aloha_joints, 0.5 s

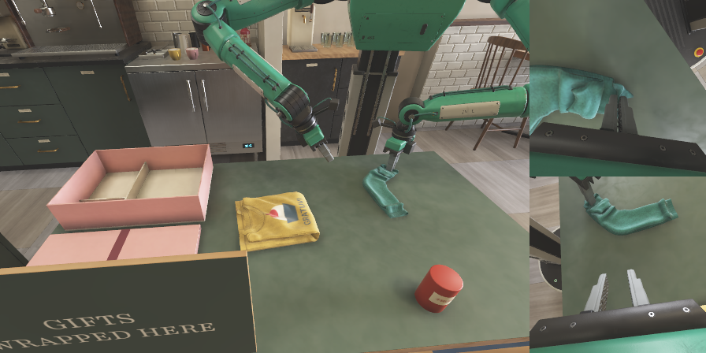R joints 66 56 -102 109 101 -46 -68, 440 -176 120, -17 55 -82, 96 29 -1, 30. L joints 53 27 -110 115 42 -75 -26, 312 57 14, 2 -2 -100, -80 60 -2, 3. Torso joints 734. Base. Camera 1126 -215 541, -77 -18 -61, -22 98 -2
[0.926, 0.467, -1.915, 2.008, 0.729, -1.305, -0.447, 0.03, 1.151, 0.969, -1.772, 1.894, 1.766, -0.805, -1.180, 0.27, 0.734, 0.000, 0.000, 0.000]

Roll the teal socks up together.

[0.978, 0.410, -1.868, 1.953, 0.953, -1.392, -0.514, 0.05, 1.151, 0.970, -1.773, 1.895, 1.766, -0.806, -1.179, 0.27, 0.734, 0.000, 0.000, 0.000]
